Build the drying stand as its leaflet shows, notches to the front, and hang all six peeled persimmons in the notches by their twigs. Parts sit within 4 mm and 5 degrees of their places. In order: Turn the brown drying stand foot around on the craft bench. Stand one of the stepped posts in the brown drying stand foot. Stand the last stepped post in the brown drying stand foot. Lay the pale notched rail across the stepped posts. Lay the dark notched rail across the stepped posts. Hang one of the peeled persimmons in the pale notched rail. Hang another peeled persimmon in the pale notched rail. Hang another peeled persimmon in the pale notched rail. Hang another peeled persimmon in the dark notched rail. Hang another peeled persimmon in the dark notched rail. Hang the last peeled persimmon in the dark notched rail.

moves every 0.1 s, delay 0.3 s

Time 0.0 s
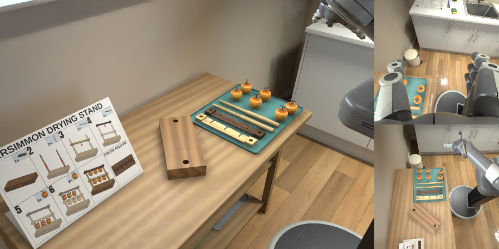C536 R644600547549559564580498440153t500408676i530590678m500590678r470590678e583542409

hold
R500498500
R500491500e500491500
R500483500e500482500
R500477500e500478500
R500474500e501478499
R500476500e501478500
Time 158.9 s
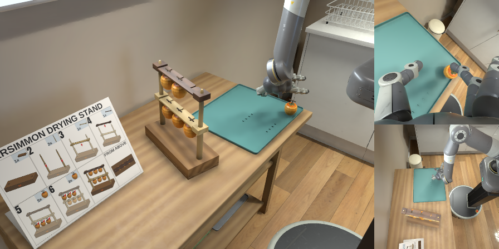C536 R603679554527572564596473490067t500454676i530625657m500544678r470624657e604533522

R514514497498507499500
R509520500499503499500
R505521502
R502519503
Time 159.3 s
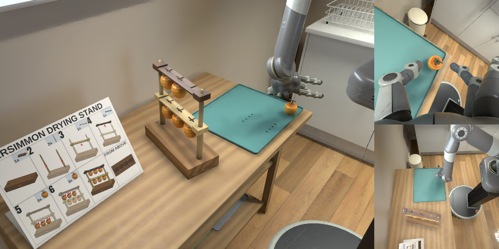C536 R615681550541573554591470471067t500454676i530625657m500544678r470624657e605535524

R501517502500500500500e500516507
R501510501
hold
R500500500
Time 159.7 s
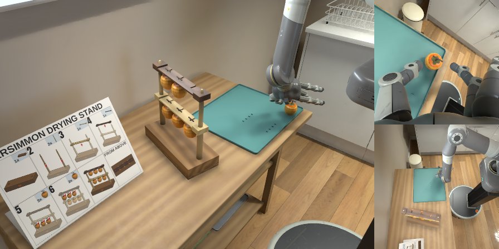C536 R617690551543573553590469470067t500454676i530625657m500544678r470624657e604543526

hold
hold
hold
R502508503
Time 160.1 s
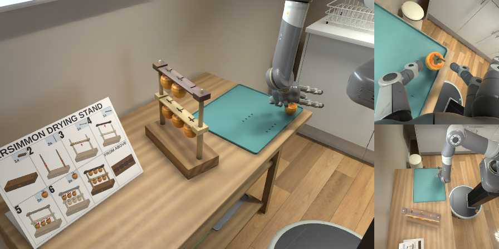C536 R617691551543573553590469470067t500454676i530625657m500544678r470624657e604544527

R504516505
R505517506
R504514506
R504512504
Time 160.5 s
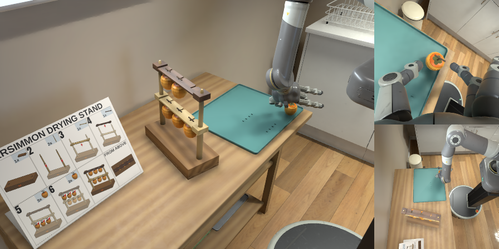C536 R618695552543573553590469470067t500454676i530625657m500544678r470624657e604548528

R503510503
R502506502
hold
hold
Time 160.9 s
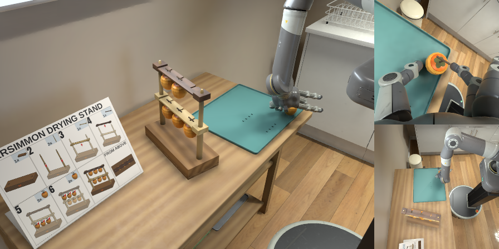C536 R620700554543573553590469470067t500454676i530625657m500544678r470624657e604553529

Rt500504500m500496500
R500500500t500505500m500495500
Rt500505500m500495500
Rt500505500m500495500
